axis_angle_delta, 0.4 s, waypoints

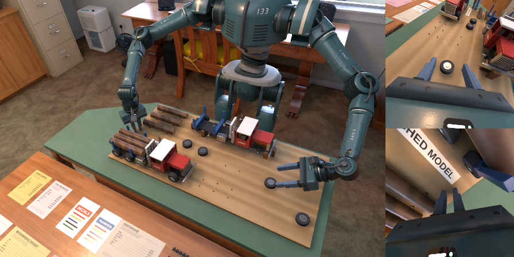R 514 -354 24, 0 0 -100, 87 -50 0, 16. L 519 312 71, 20 -85 -48, -97 -23 0, 62. Base. Camera 1116 342 845, -61 -39 -69, -49 87 -6

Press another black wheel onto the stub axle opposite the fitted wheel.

right position: -0.1 0.0 -1.3; rotation: 0.83 0.15 0.54 0.3; gripper: 1.6
left position: 0.2 -0.4 -1.4; rotation: -0.57 -0.23 0.79 2.5; gripper: 6.3
base: 0.0 0.0 0.0
